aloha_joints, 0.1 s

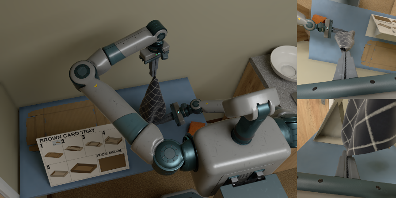R joints 43 23 -85 84 -54 23 -86, 499 149 96, -1 94 -34, 100 1 0, 2. L joints 101 37 -84 109 103 -100 -86, 554 163 478, -1 1 -100, -35 94 1, 1. Torso joints 889. Base. Camera -306 437 1550, 55 -17 -82, -24 -97 4
[1.764, 0.640, -1.459, 1.898, 1.795, -1.741, -1.496, 0.01, 0.750, 0.393, -1.492, 1.469, -0.948, 0.398, -1.505, 0.01, 0.889, 0.000, 0.000, 0.000]

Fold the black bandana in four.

[1.755, 0.648, -1.464, 1.901, 1.786, -1.734, -1.478, 0.00, 0.756, 0.411, -1.495, 1.478, -0.949, 0.404, -1.500, 0.00, 0.889, 0.000, 0.000, 0.000]
